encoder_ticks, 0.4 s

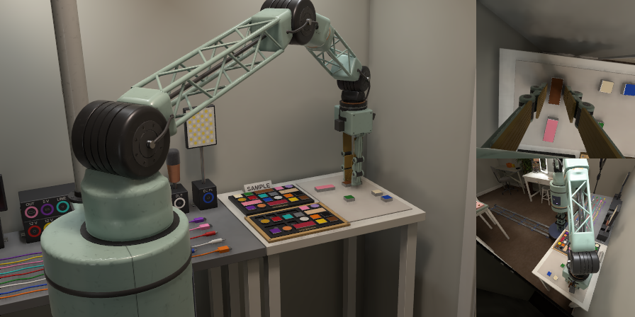R joints -34 73 52 0 55 35, 902 580 35, 0 0 -100, -3 -100 0, 40. Torso joints 226. Base. Camera -182 -1168 795, 34 88 -32, 93 -37 -4
1666,2877,2635,2049,2679,2448,40,226,0,0,2048

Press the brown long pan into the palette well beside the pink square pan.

1666,2876,2637,2049,2677,2448,18,226,0,0,2048
